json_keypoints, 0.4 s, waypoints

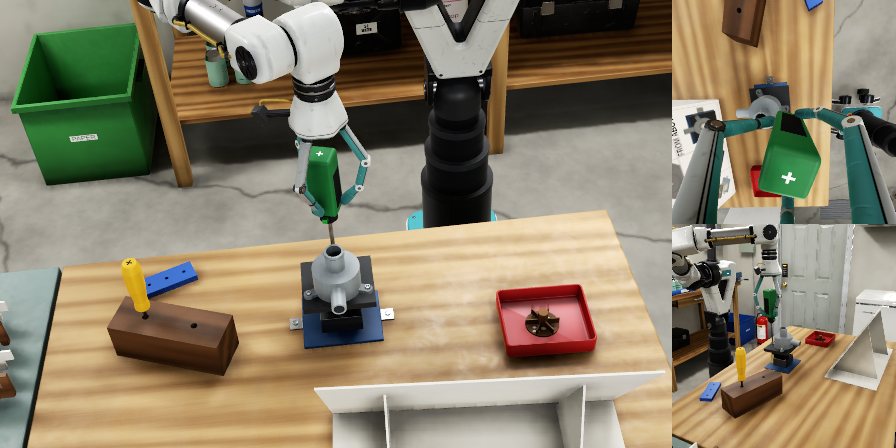R 546 -275 220, 4 -1 -100, -84 55 -4, 38, tips 0 -21 198, 29 8 199, -17 19 197. Camera 1637 -219 1198, -73 -3 -68, 4 100 -8
{"arm": {"points": [541.0, -274.1, 340.1, 570.6, -290.7, 221.3, 521.9, -258.8, 219.0], "thumb": [0.0, -20.6, 197.8], "index": [29.1, 8.3, 198.5], "middle": [-17.4, 19.1, 197.0]}}

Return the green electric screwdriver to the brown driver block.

{"arm": {"points": [541.5, -275.6, 344.3, 566.4, -283.2, 225.2, 526.5, -267.0, 223.6], "thumb": [1.0, -0.9, 191.8], "index": [-32.4, 1.6, 171.4], "middle": [25.6, -12.0, 173.1]}}
